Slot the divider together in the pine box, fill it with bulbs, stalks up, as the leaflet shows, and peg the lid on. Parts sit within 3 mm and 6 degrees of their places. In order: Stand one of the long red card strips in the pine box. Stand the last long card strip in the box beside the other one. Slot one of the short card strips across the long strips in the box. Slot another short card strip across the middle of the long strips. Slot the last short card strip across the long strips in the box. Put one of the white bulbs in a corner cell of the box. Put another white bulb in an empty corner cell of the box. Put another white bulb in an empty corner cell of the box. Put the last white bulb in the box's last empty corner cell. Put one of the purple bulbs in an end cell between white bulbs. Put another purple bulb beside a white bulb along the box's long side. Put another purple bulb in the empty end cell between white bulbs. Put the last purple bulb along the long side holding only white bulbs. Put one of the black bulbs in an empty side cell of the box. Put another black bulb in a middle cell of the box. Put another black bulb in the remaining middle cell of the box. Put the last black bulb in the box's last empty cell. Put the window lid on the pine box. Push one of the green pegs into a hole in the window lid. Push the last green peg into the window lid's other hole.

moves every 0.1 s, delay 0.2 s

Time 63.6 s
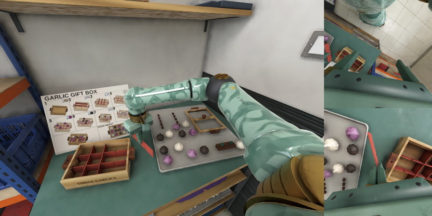C531 R468604347501600500423500436002e536537341 L433530244500600501424500435110e387501193 E460532

R452504489500514501500
R463502492500511501500
R476501495501507501500
R489502498
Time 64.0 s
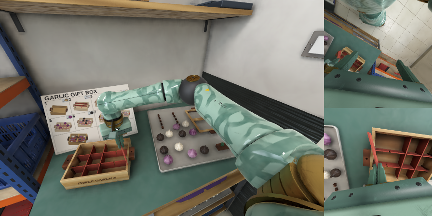C531 R447606341501600499411501454002e516538336 L433530244500600501424500435110e387501193 E460532

R497503499500501501500
R500502500
R501501500
hold
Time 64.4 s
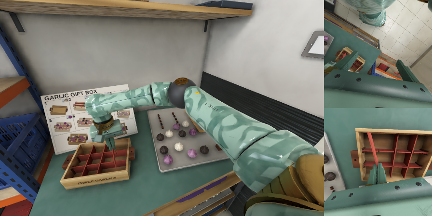C531 R442608340500600500409500458002e513539335 L433530244500600501424500435110e387501193 E460532

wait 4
R501499500
hold
hold
hold
R500502499501501501500
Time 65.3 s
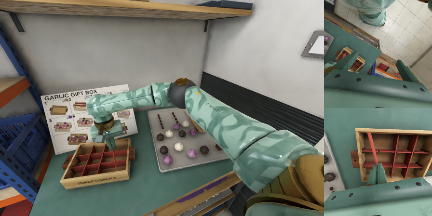C531 R443608341500600499409500458002e514539335 L433530244500600501424501435110e387501193 E460532

R500505498502502501500
R501507498502503501500
R501507499501506500500
R501506500500511500500
R500505500500514500500
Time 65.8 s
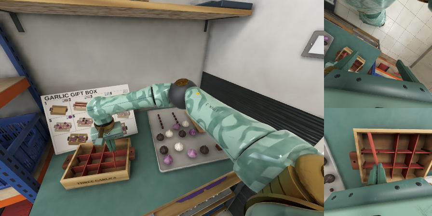C531 R443610340499600502408500461002e514540336 L433530244500600501424501435110e387501193 E460532

R500505500500514500500
R500507500500511500500
R500512499500506500500
R500517499
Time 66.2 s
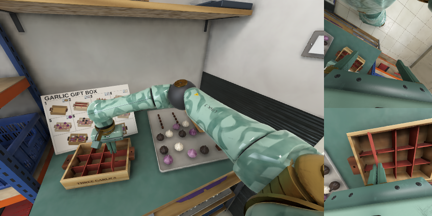C531 R443613340500600501402500479002e513541335 L433530244500600501424501435110e387501193 E460532

R500518499
R501516500
R501512500
R501509500
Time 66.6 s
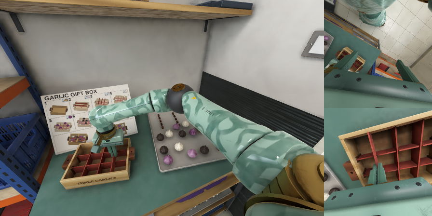C531 R443620340500600501402500482002e512545335 L433530244500600501424501435110e387501193 E460532

hold
R500501499
hold
hold
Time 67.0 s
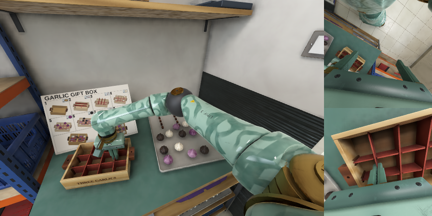C531 R443623340500600502402500482002e512546335 L433530244500600501424501435110e387501193 E460532

R500501499
R500503499
hold
R501502500501501500500
hold
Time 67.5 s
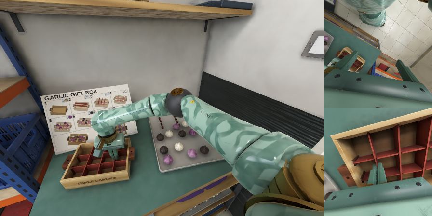C531 R442623340500600501402500482002e512547335 L433530244500600501424501435110e387501193 E460532

hold
R500502500501500500511
hold
hold
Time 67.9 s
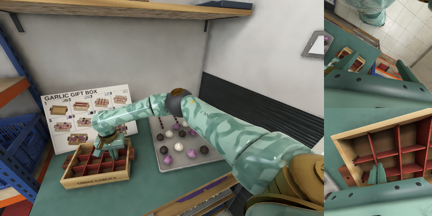C531 R443623340500600500402500483013e512547335 L433530244500600501424501435110e387501193 E460532

hold
R500497499501500501500
R500491499
R502483500
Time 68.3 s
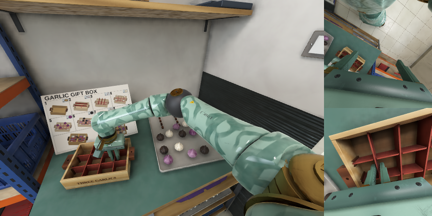C531 R443624340500600501402500483013e512547335 L433530244500600501424501435110e387501193 E460532

R508472501
R517467502
R533475505
R548487507499499499500
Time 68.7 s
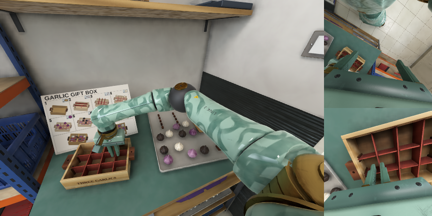C531 R446614340499600502402499483013e517540337 L433530244500600501424501435110e387501193 E460532

R555495508
R557496508e553493508
R557496507e554493504
R557496508500499499512
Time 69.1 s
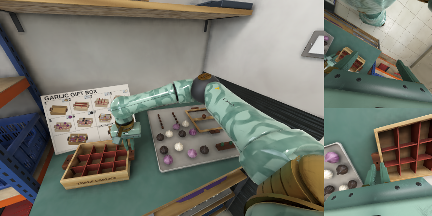C531 R467610344499600502402499482013e537536341 L433530244500600501424501435110e387501193 E460532

R557496508
R557497508499499499511
R557498508
R557498508
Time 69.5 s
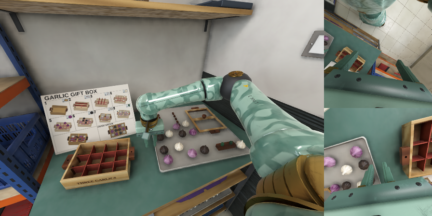C531 R490608347499600502402499481036e561536340 L433530244500600501424501435110e387501193 E460532

R558499507499499499500
R557499507
R557500508
R557501508
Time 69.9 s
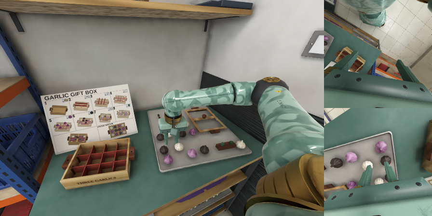C531 R513607351499600501402499479036e583539332 L433530244500600501424501435110e387501193 E460532

R557502508500499499500
R557502508
R557503508
R557503507
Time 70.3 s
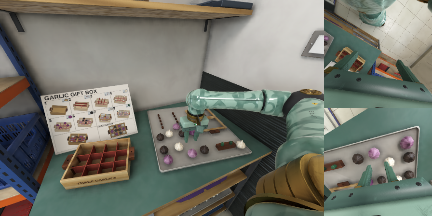C531 R536608354499600501402499479036e600544319 L433530244500600501424501435110e387501193 E460532

R557504508499499499500e523511468
R557505508e520512470
R556505508e517510472
R556505507e514509474
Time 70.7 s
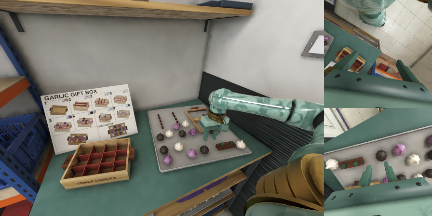C531 R559610358499600500403499477036e611549306 L433530244500600501424501435110e387501193 E460532

R557505507500499499500e511509477
R556505508e508509481
R554505508e506506485
R551504507e504505489
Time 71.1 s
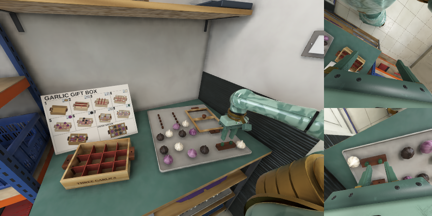C531 R583612361499600500403499477036e615552297 L433530244500600501424501435110e387501193 E460532

R540503505e502504494
R526502504e501503496
R513502502e500502499
hold
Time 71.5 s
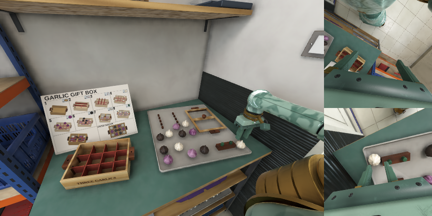C531 R599614364499600500403499476036e617554293 L433530244500600501424501435110e387501193 E460532

hold
R500500500
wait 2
R499505499500499500488
R499511499
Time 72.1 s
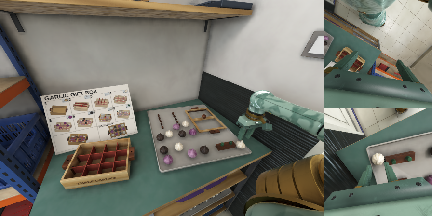C531 R600614364500600500403500477036e617555293 L433530244500600501424500435110e387501193 E460532

R499513499
R500512499
R500508500
R500505500
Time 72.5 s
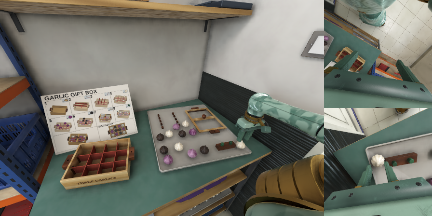C531 R600619364500600500403500476035e616555294 L433530244500600501424501435110e387501193 E460532

hold
hold
hold
R500500500500500500476
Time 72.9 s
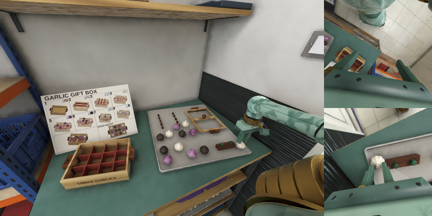C531 R600621364500600500403500476024e616555294 L433530244500600501424501435110e387501193 E460532

hold
hold
hold
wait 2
R500491499
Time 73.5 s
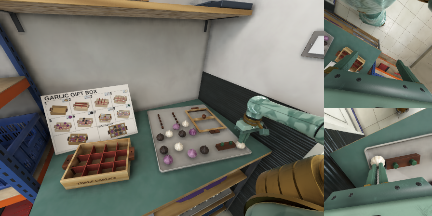C531 R600621364500600500403500476007e616555294 L433530244500600501424501435110e387501193 E460532

R500482499e501500498
R498470499e501498499
R493463499
R479466495500497500500
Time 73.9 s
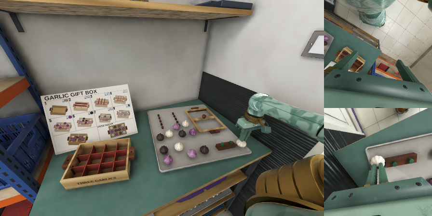C531 R600614364500600500403500476007e617555293 L433530244500600501424500435110e387501193 E460532

R463476491499495500500
R452486489499493500500e497494508
R447492488499492500500e496496511
R446494487500492500500e495495514
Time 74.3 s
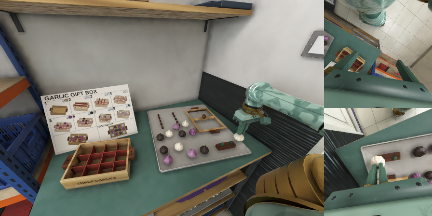C531 R587603361500600500405500470007e617551294 L433530244500600501424500435110e387501193 E460532

R445495487500492501500e492493518
R445495487499493501500e489493523
R445495486499493501500
R445495486500492501500
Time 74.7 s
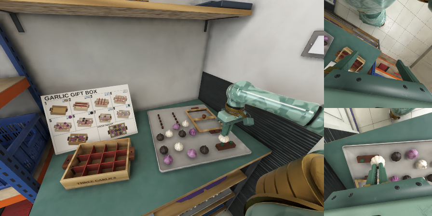C531 R565601355500600500408500460007e613549302 L433530244500600501424500435110e387501193 E460532

R445496487500492501500
R445497487500492500500
R446498487500492500500
R446498486500492501500
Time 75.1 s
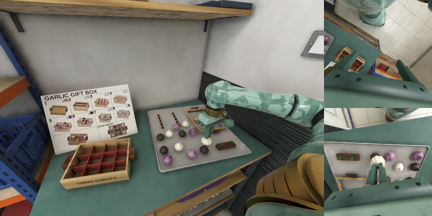C531 R542600350501600500413501450007e605544314 L433530244500600501424500435110e387501193 E460532

R446499486500492501500
R446500486500493501500e460489532
R445500487500493501500
R446500488500493501500
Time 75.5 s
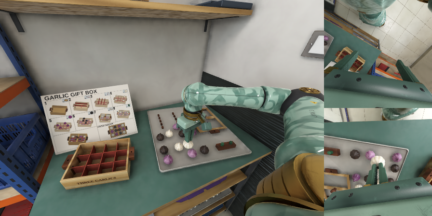C531 R520599344500600500419501441007e590541328 L433530244500600501424500435110e387501193 E460532

R446502487499492501500
R446502487500492501500
R446503486500492501500
R446503486500493501500
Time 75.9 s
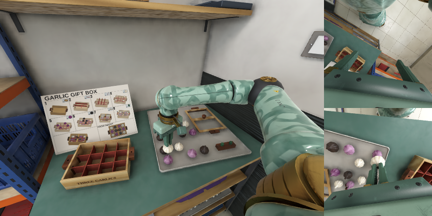C531 R498600339500600500426500432007e569538338 L433530244500600501424500435110e387501193 E460532

R446503487500493501500
R446504487500492501500
R446504487500492501500
R447504487501493501500
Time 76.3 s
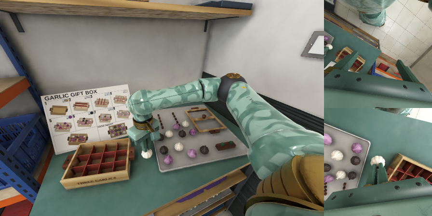C531 R475602333500600500434500425007e546537342 L433530244500600501424500435110e387501193 E460532

R451503488501493501500
R462502491501494501500
R475502494500496501500
R488502498
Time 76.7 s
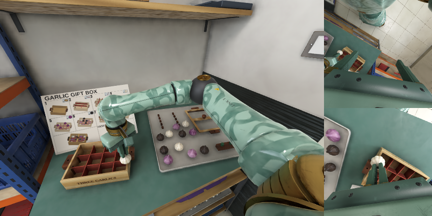C531 R456603328500600500442500419007e527539340 L433530244500600501424500435110e387501193 E460532

R497503500
R500502500
hold
hold
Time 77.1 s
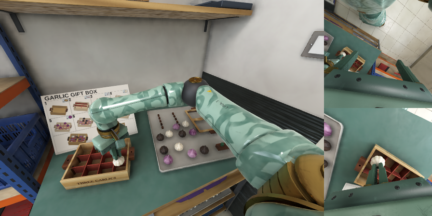C531 R452605327500600500443500418007e524540339 L433530244500600501424500435110e387501193 E460532

R499507500
R499515499501500500500
R499523499
R500527499
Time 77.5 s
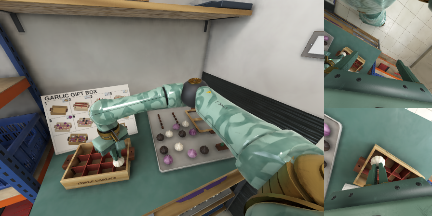C531 R452608327500600500443500418007e523542339 L432530244500600501424501435110e387502193 E460532

R500527499
R500522500
R500515500
R501510500
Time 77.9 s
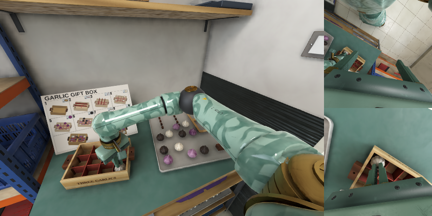C531 R452618327500600501443500418007e522548338 L432530244500600501424501435110e387501193 E460532

R501505499
hold
hold
R501502499500500500510
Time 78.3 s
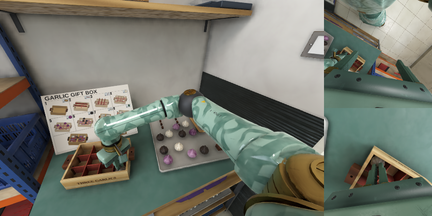C531 R452621328499600501443500418007e522549338 L432530244500600501424501435110e387502193 E460532

hold
hold
R500500500
R500498500
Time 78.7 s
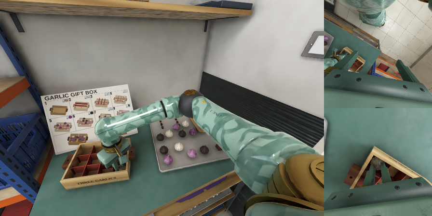C531 R452621327499600501443500418017e522550338 L433530244500600501424501435110e387501193 E460532

R500492500
R502484500
R508474503500501501500
R516470507501502501500
R530477514502503502500
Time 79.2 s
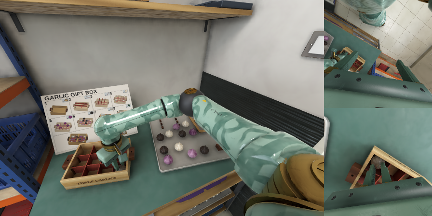C531 R452617327499600501443500418017e524546339 L433530244500600501424501435110e387501193 E460532

R542489519502504503500
R548495522502505503500
R549497523502505503510
R549498523502505503500
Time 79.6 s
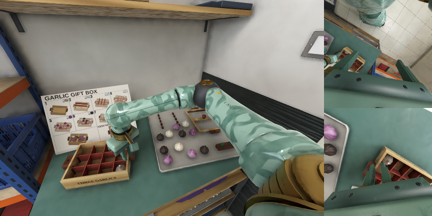C531 R466609334495600504439500421017e542542342 L432530244500600501424501435110e387502193 E460532

R549500522503505502517
R550502522503505502500
R549503522503504503500
R549505523503504503500
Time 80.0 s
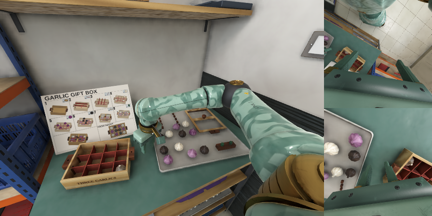C531 R486609343491599508433500425036e565543339 L432530244500600501424501435110e387502193 E460532

R548507522503505502500
R547508521503505502500
R544507520503504502500
R534505515502503502500
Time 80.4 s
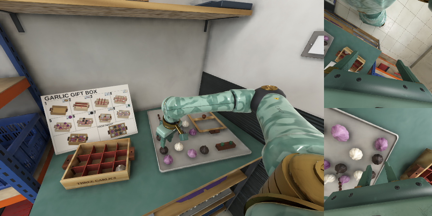C531 R506611353487598513429500430036e585545331 L432530244500600501424501435110e387502193 E460532

R522503510501502501500
R510502505501502500500
R503501502
hold
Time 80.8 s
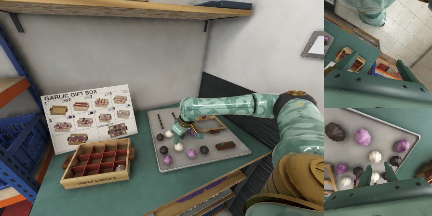C531 R518613359485598516426500433036e593545326 L432530244500600501424501435110e387502193 E460532

hold
R501506502500500500488
R502513504
R503516503
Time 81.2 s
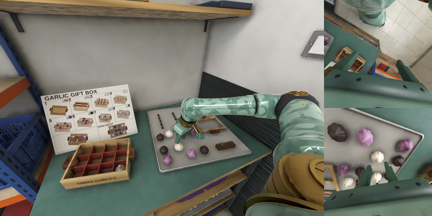C531 R519614360485598516425500433031e593545326 L432530244500600501424501435110e387501193 E460532

R502514502
R501509500
R500506499
hold
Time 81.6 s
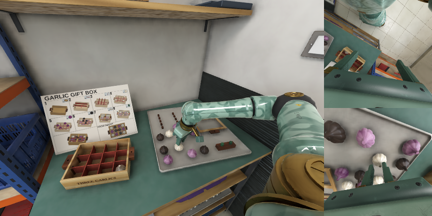C531 R519620361486598516425500433024e592546326 L432530244500600501424501435110e387501193 E460532

hold
hold
R500499500500500500476
hold
hold
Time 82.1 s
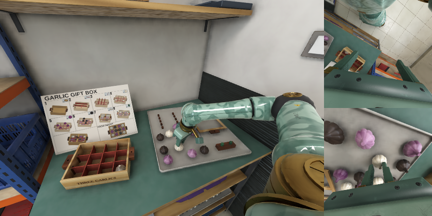C531 R519621361486598516425500433024e592547326 L432530244500600501424501435110e387501193 E460532

hold
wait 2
R500492500
R500483500
R498470499500499500500
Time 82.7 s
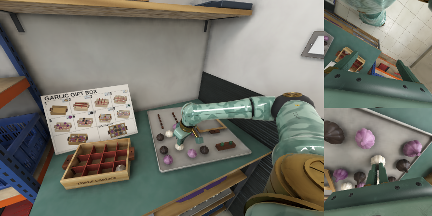C531 R519621361486598516425500433007e592546326 L432530244500600501424501435110e387501193 E460532

R494463497500498500500
R480465492500495500500
R465474487500491500500e478493516
R454484484500488500500e469494521
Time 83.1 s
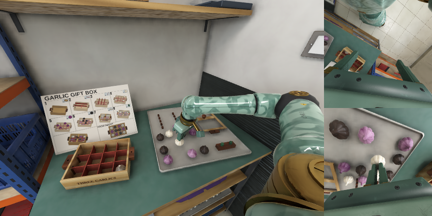C531 R518608360485598516427500432007e592544326 L432530244500600501424500435110e387501193 E460532

R450490483500487500500e463494522
R448493481499486500500
R448494481500486501500
R448495480500486501500
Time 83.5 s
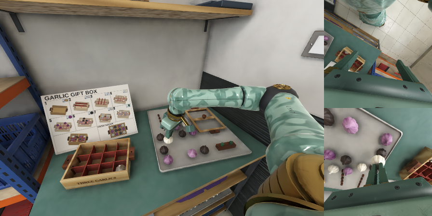C531 R499602353483598513440500420007e577542335 L433530244500600501424500435110e387501193 E460532

R448495480500487500500
R448496480500486500500
R448497481500486501500
R448498481500486501500
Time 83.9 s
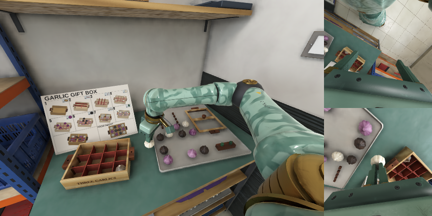C531 R477600345481598509457500410007e557541341 L432530244500600501424500435110e387501193 E460532

R448499481500486501500e450499501
R448500480500486501500
R449501481500487501500
R449503481501487501500
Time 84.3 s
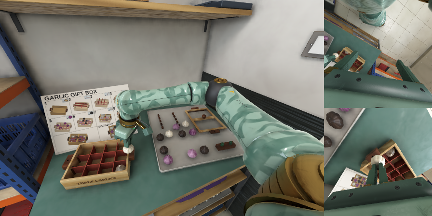C531 R455600337480598505476500403007e536541342 L433530244500600501424500435110e387501193 E460532

R449504481501486501500
R449504481500486501500
R449505482500487501500
R451505482501487501500
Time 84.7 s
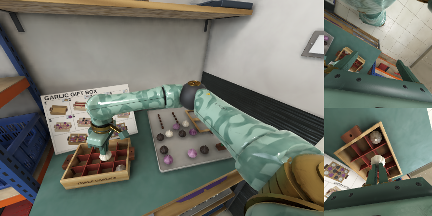C531 R434601328479598501496500400007e514544336 L433530244500600501424500435110e387501193 E460532

R454505483501488501500
R465503487501491501500
R477502492500494501500
R489502498
